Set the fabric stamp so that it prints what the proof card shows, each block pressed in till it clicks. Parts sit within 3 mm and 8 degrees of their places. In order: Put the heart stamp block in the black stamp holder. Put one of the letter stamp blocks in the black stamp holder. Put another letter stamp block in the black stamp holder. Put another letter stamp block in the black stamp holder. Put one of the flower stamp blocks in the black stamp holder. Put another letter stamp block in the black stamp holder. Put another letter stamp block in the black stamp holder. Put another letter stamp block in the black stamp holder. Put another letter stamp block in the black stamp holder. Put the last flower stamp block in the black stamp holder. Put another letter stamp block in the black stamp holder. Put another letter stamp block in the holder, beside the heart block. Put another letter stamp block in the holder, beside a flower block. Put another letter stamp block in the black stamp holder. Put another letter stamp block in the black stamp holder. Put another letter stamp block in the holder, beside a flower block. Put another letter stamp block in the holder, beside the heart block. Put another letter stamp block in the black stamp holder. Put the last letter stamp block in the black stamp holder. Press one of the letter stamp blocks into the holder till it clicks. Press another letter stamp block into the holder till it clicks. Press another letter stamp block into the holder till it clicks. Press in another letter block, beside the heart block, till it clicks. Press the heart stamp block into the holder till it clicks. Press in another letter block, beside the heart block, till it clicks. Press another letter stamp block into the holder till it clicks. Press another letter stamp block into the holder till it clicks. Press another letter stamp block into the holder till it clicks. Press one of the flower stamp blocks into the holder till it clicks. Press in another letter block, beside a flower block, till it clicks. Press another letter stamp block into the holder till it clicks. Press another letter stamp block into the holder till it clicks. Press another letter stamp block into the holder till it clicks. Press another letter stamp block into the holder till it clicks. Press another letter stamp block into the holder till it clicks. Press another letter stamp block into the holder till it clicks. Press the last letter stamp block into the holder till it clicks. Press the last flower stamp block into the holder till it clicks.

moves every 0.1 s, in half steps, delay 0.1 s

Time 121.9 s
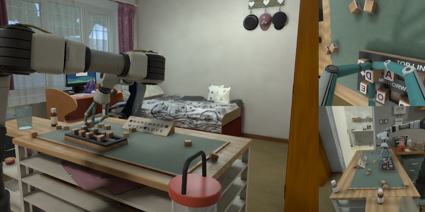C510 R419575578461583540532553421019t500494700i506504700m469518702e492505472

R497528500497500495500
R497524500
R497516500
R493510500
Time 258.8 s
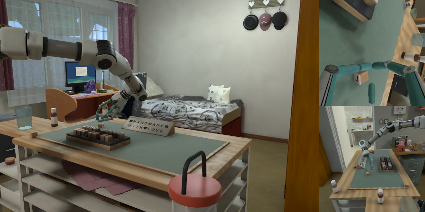C510 R417581618428568515452436561026t500494699i506504699m461522699e442492529

R497498495500500500500
R498498497
R501504504500498500500
R503510515500496500500
R505522521500494500500
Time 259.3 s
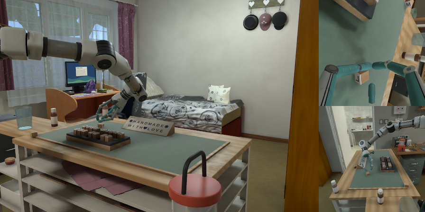C510 R418582619428568515452437561026t500494699i506504699m461522699e442492529

R505530524500494500500
R503534515
R500534507500496500500
R498530501
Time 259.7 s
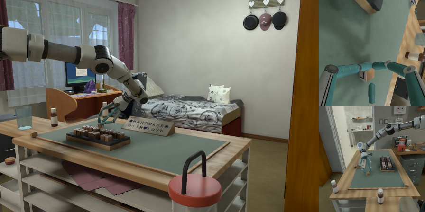C510 R419587623428568513451437560026t500494699i506504699m461522699e437497537

R497524500
R496514498
hold
hold
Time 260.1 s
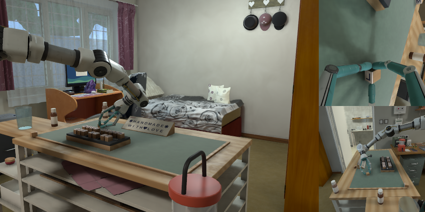C510 R419591623427568512450436559026t500494699i506504699m461522699e434501540

R497498495
hold
hold
Rm504498500
Rm502499501
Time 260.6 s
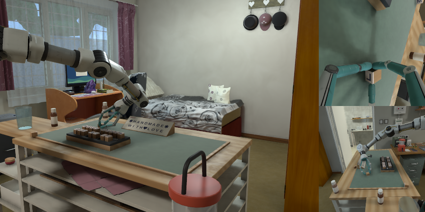C510 R419591623428568512450436559026t500494699i506504699m461522699e434502540

Rm502499501
Rm502499501
Rm502499501
Rm502499501
Rm502499501
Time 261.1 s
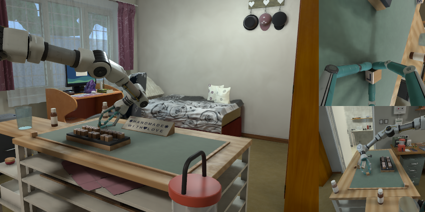C510 R419591623428568512450437559023t500494699i506504699m465520701e434502540

Rm502499501
Rm503498500
Rm503498500
Rm504498500
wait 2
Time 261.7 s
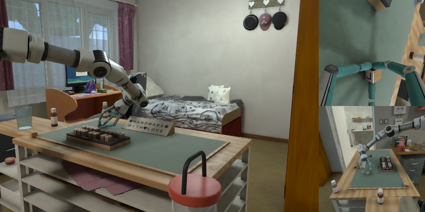C510 R419591623428568512450437559020t500494699i506504699m468518702e434502540

Ri499499500m503498500
hold
R494494492i498498500
Rm503498500
hold
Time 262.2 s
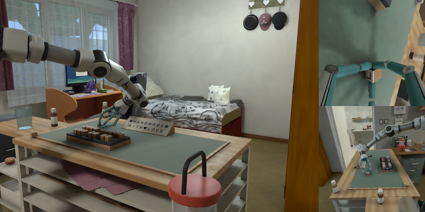C510 R419591623428568512450437559020t500493700i506503700m469518702e434502540

hold
Ri500501499
Rt500502500i500502499
hold
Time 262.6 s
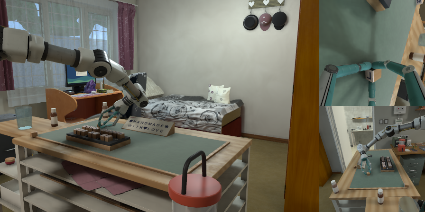C510 R419591623428568512450437559020t500493700i506503700m469518702e434501540

R497492495t500503500i499502500
R497478495502500499500t500502499i498501500
R497460492506496498500i498500500
R496440478521484492500
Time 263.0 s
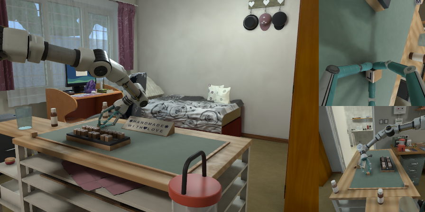C510 R419590623428568512450436559020t500495700i506505700m469518703e435501539

R497426458541468485500
R494424430564446476500
R494430409583428468500
R493442397594414460500
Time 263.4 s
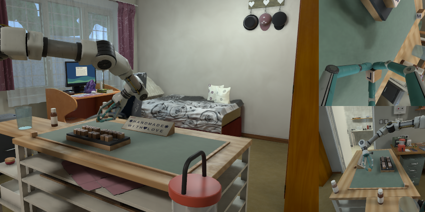C510 R419581617431571515436431534020t500495699i506505700m469518703e442493529

R492452393599406456500
R492462395598402452500
R493470397597398450500
R491476398593396448500
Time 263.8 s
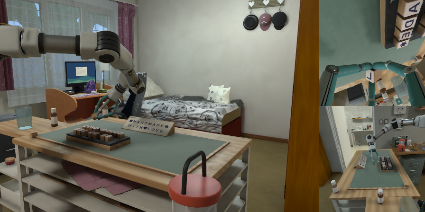C510 R419574601439576522422449464020t500495699i506505700m469518703e450485505

R491480398591394445500
R493482397587394443500
R493486394585392439500
R492490390579392439500
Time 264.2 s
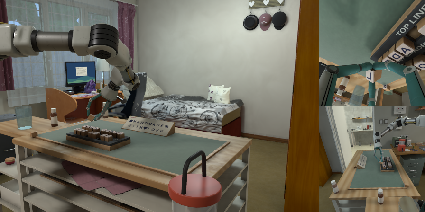C510 R419572586448581529451500413020t500495699i506505700m469518703e452482483

R491492384573394438500
R492496385564404442500
R492502393553418450500
R494510416538442463500
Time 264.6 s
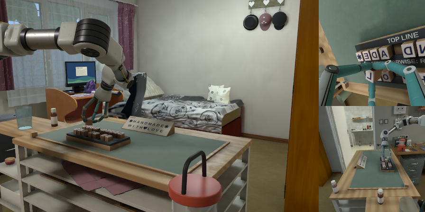C510 R419571569458583536509543410020t500495699i506505700m469518703e448481461

R495518442523462476500
R496516471e479564456
R498510487504490495500e487558475
hold
